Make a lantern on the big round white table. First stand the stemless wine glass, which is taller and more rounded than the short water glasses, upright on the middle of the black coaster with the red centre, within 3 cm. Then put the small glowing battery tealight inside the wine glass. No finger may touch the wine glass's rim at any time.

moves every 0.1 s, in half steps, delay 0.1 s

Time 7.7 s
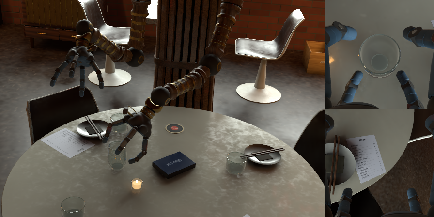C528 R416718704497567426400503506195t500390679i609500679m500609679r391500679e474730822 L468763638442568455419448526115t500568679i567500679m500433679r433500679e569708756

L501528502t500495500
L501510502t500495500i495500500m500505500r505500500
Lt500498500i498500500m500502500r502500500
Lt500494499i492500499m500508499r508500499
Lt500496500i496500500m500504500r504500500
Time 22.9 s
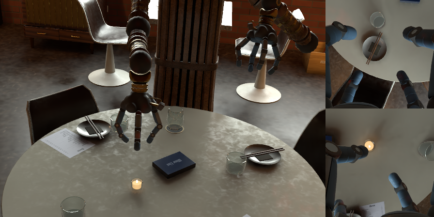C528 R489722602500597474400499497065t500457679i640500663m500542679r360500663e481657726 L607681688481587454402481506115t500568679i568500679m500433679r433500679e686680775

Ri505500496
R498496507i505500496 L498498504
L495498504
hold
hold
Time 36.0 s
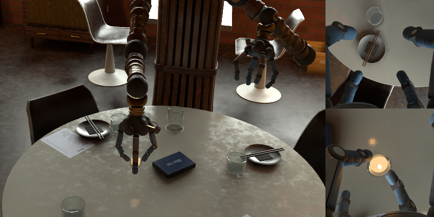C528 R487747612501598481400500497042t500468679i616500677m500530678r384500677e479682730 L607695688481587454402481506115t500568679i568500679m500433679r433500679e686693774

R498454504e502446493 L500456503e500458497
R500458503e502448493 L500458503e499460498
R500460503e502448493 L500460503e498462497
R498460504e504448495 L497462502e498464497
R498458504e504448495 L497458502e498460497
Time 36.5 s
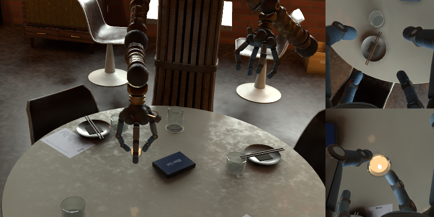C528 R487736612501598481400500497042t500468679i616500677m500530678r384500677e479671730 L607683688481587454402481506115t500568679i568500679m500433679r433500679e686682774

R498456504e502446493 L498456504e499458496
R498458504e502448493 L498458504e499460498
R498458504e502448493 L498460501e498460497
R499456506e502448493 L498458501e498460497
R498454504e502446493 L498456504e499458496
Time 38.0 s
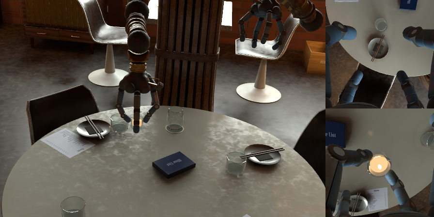C528 R487705612501598481400500497042t500468679i616500677m500530678r384500677e479639730 L607653688481587454402481506115t500568679i568500679m500433679r433500679e686652775

hold
hold
hold
hold
R507504525
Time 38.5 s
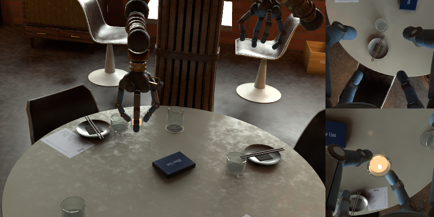C528 R487705612501598481400500497042t500468679i616500677m500530678r384500677e479640730 L607653688481587454402481506115t500568679i568500679m500433679r433500679e686652775

R515510549500498500500
R523518573500496500500
R530522585500494500500
R534526595500492500500
R534524595501490502500
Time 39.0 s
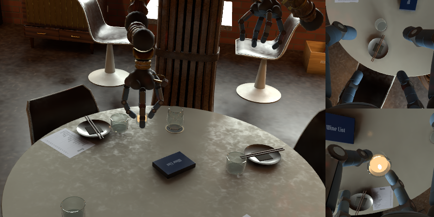C528 R493709628502598480400500493042t500468679i616500677m500530678r384500677e479664747 L607652688481587454402481506115t500568679i568500679m500433679r433500679e686652775

R534526595503490500500
R534528595502490499500
R533528593502490499500
R533526593503490500500
R534526595503490500500
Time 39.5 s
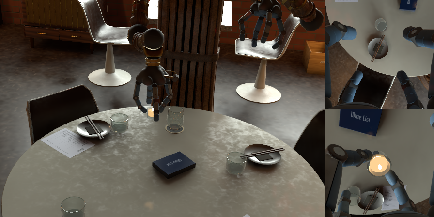C528 R503717654503598480401500484042t500468679i616500677m500530678r384500677e482682767 L607652688481587454402481506115t500568679i568500679m500433679r433500679e686652775

R534526595503490500500
R533526596503490500500
R533526593502492499500
R533526593502492499500
R534526595501490502500
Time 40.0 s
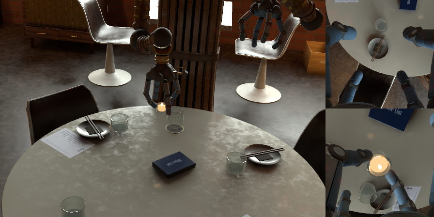C528 R513724679505598481403500475042t500468679i616500677m500530678r384500677e484694789 L607652688481587454402481506115t500568679i568500679m500433679r433500679e686652775

R534526595501490502500
R533526593502490499500
R532526591502490499500
R533526590501490502500
R531528587501492502500
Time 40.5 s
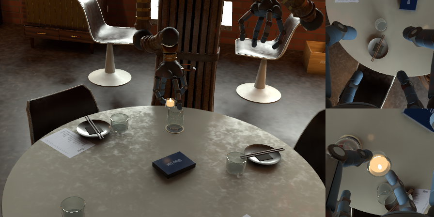C528 R523732705506598481406500466042t500468679i616500677m500530678r384500677e485700812 L607652688481587454402481506115t500568679i568500679m500433679r433500679e686651775

R528528579502494499500
R522526559
R512524536
R503514518
hold
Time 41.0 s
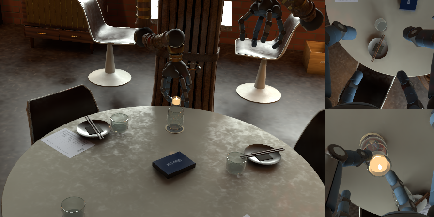C528 R529739721507598482407500462042t500468679i616500677m500530678r384500677e485701826 L607652688481587454402481506115t500568679i568500679m500433679r433500679e686651774

hold
hold
R501514502
R503528500
R500530500
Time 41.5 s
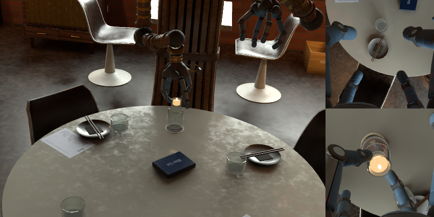C528 R529742721507598483407500462042t500468679i616500677m500530678r384500677e485702826 L607652688481587454402481506115t500568679i568500679m500433679r433500679e686651774

R498526501
R497520502
R497514502
R498506501
hold
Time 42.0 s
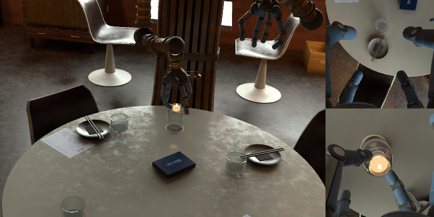C528 R529748721507598483407500462042t500468679i616500677m500530678r384500677e485702827 L607652688481587454402481506115t500568679i568500679m500433679r433500679e686651774

R500498503
hold
Rt500506498m501492497
Rt500502499m500497499
R498496501t500499500m500501500
Rt500499500m500501500
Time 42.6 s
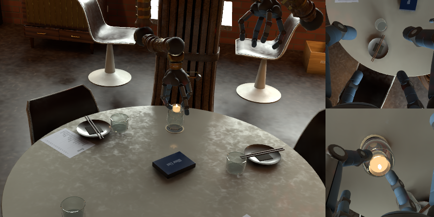C528 R529748721507598482407500462043t500468679i616500677m500530679r384500677e485702827 L607652688481587454402481506115t500568679i568500679m500433679r433500679e686651774

R498496501t500498500m500502500
R497490502t500498500m500502500
R497482502t500494500i505500497m500507500r495500497
R496466501t500489500i517500491m500512500r483500491
R489452498t500485500i519500489m500516500r481500489
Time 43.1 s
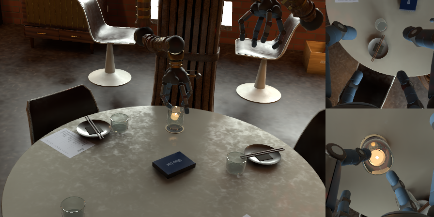C528 R529745721507598482407500462053t500463679i618500676m500535679r382500676e485702826 L607652688481587454402481506115t500568679i568500679m500433679r433500679e686651774

R470444490t500485500i518500488m500517500r481500488
R454444482t500491500i512500491m500512500r487500490
R446456478i511500491r489500491
R446470478t500499500i508500493r492500494
R455480484
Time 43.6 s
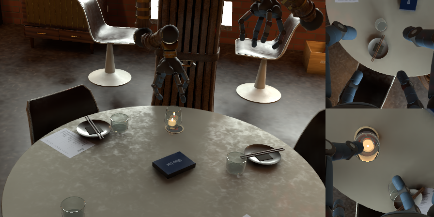C528 R519731716508598482407500462087t500447679i642500661m500553679r358500661e485701821 L607652688481587454402481506115t500568679i568500679m500433679r433500679e686651774

R470486490i503500498
R484492495
hold
hold
hold
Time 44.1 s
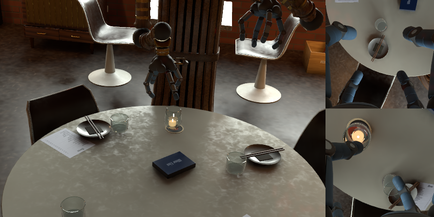C528 R513729714507598483407500462088t500446679i646500657m500554679r354500658e484701819 L607652688481587454402481506115t500568679i568500679m500433679r433500679e686651775

hold
hold
hold
hold
hold
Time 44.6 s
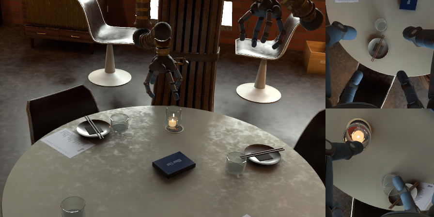C528 R513729714507598482407500462088t500446679i646500658m500554679r354500658e484701819 L607652688481587454402481506115t500568679i568500679m500433679r433500679e686651775

hold
hold
hold
hold
hold
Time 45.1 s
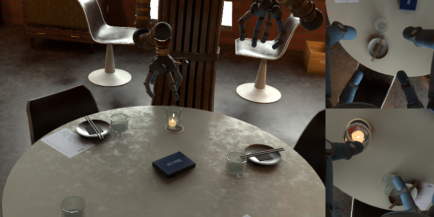C528 R513729714507598482407500462088t500446679i646500658m500554679r354500658e484701819 L607652688481587454402481506115t500568679i568500679m500433679r433500679e686651775

done
